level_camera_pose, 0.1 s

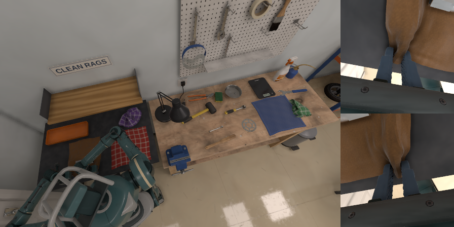R -601 1204 166, -1 100 -1, 97 1 25, 15. L -770 1204 126, -1 100 0, 97 1 25, 15. Base. Camera 1218, -4 88 47, 100 4 0
R350801291499600499597501525015 L307801281499600500597501525015 B500500500

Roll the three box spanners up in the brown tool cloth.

R349802291499600499597501525010 L308802282499600500597501525010
